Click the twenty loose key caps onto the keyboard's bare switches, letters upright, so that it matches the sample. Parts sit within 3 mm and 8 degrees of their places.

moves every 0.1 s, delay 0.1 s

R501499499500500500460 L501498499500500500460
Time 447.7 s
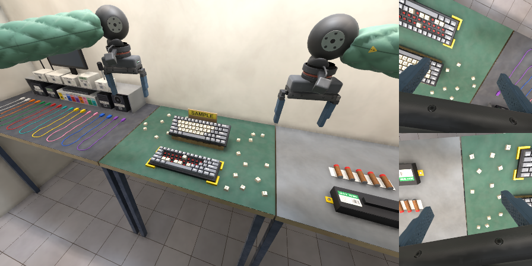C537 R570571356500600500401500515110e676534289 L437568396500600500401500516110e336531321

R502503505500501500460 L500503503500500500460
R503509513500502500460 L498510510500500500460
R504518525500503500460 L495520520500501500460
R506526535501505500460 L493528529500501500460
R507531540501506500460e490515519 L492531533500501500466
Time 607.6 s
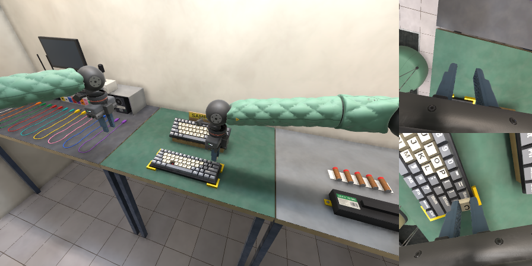C537 R515631380500600500541500591017e632555336 L402611402500600500531500595028e323545303

R482497499500482500500
R483497499500482500500
R482497499500481500500
R481497498500481500500
R482497498500482500500
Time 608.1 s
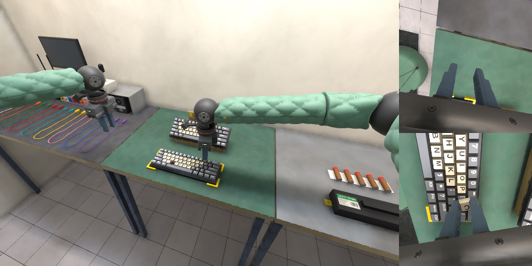C537 R504630380500600500505500600017e623555341 L403610402500600500531500595028e323545303

R482497499500481500500
R482498500500482501500
R481498499500482501500
R482498499501481500500e478499509
R482498499501481500500
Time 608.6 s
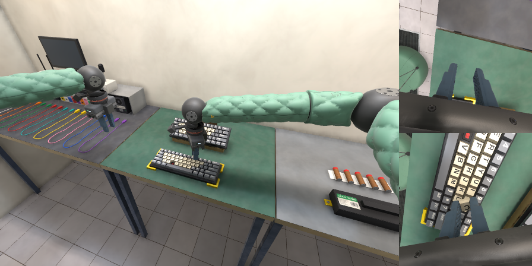C537 R494630380500600500470500595017e614555345 L403610402500600500531500595028e323545303

R482499499500481500500
R482500499500482500500
R482501498500481500500
R482501499500481500500
R481501499500481500500
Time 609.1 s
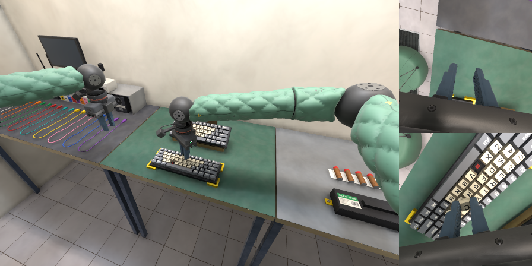C537 R484629380500600500439500579017e605553349 L403609402500600500531500595028e324545303

R481502499500481501500
R483504499501482501500
R484506499501482500500
R487507499500481500500
R491508499500482500500
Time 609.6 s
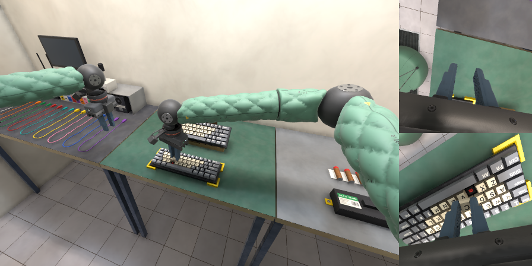C537 R474632380500600500415500552016e595556352 L403609402500600500531500595028e324545303

R496507499500486500500
R499504498500491500500
R501501498500495500500
hold
R501499499
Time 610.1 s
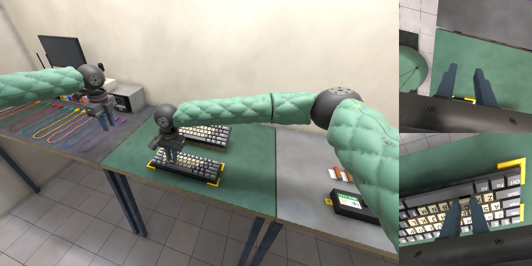C537 R471635380500600500405500531017e593558352 L403609402500600500531500595028e324545303

hold
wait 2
R500500499500501500500
R500502499
R501502499
R501501499501500500510
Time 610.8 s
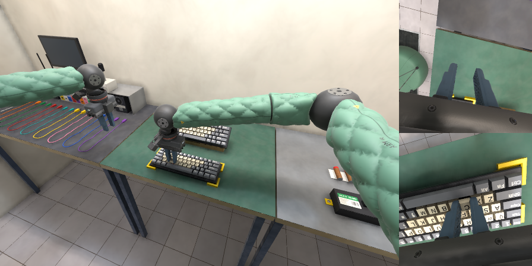C537 R471636380500600500405500532016e592558352 L403609402500600500531500595028e324545303

R501499499501500500503
hold
R500496499
R500495499
hold
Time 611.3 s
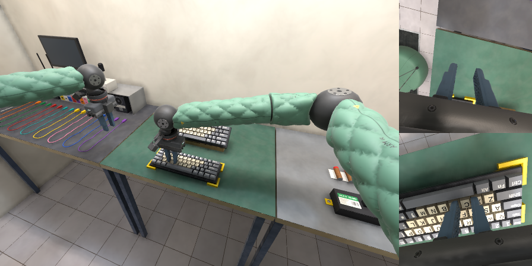C537 R471636380500600500405500532019e592558352 L403609402500600500531500595028e324545303

hold
hold
R501499499500500501481
hold
R501498499500500500500
hold
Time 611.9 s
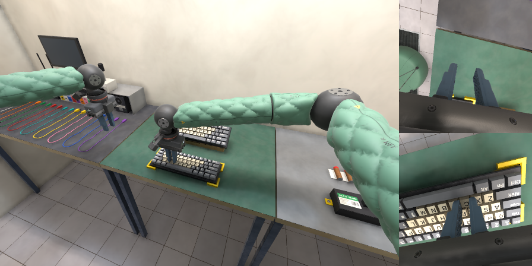C537 R471636380500600500405500532003e593558352 L403609402500600500531500595028e324545303

hold
hold
R501500499
R502503499
R502505499
R501505499
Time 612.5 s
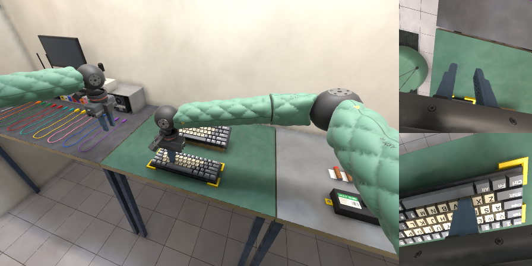C537 R471637380500600500405500532000e593559352 L403609402500600500531500595028e324545303

R501505499
hold
hold
R501498499
R502490498500500500540
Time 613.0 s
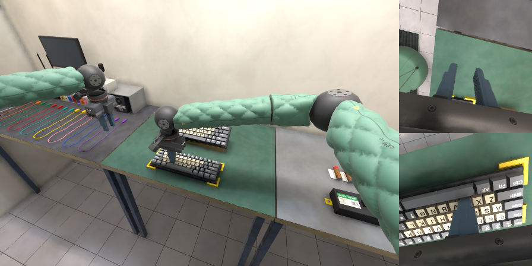C537 R471637380500600500405500532000e593559353 L403609403500600500531500595028e324545304

R507482495500500500540
R515477491500500500540
R526474485500500500540e521485494
R535470480500500500540
R540470478500500500540
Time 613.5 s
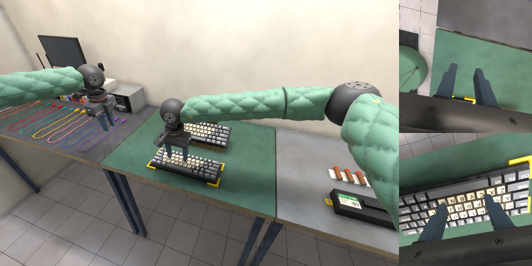C537 R480627376500600500405500532069e600553350 L403609402500600500531500595028e324545303

R540472478500500500531
R540472478
R540473478
R541474477
R542474477
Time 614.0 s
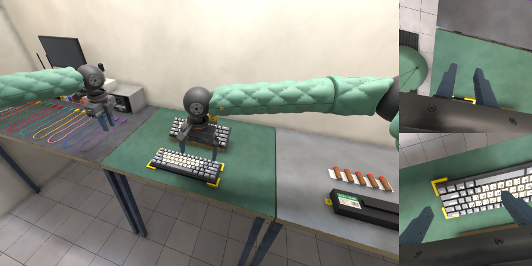C537 R501613364500600501405499532110e622544341 L403610402500600500531500595028e323545303

R542475477e537487476
R542476477
R538479479
R533484482
R524491487
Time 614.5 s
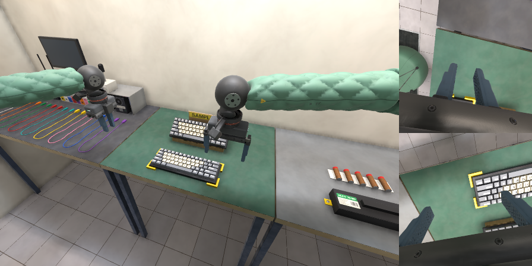C537 R522601353500600501405499532110e643538327 L402610403500600500531500595028e323545304

R515497492
R506500495
R502500498
hold
hold
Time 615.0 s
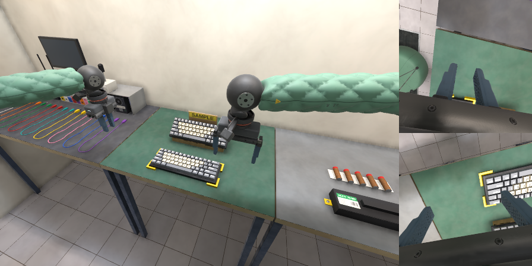C537 R527600351500600500405500532110e650538322 L402610403500600500531500595028e323545304

hold
hold
hold
hold
hold
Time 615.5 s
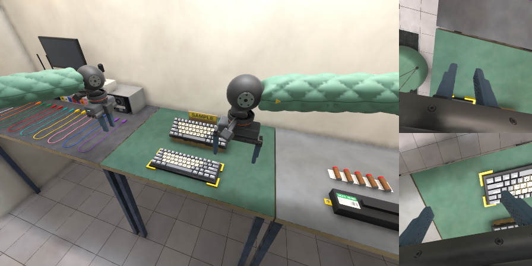C537 R527600351500600500405500532110e650538322 L402610403500600500531500595028e323545304

hold
hold
hold
hold
hold
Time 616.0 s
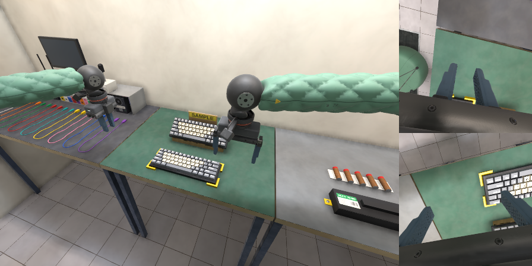C537 R527600351500600500405500532110e650538322 L402610403500600500531500595028e323545304

done
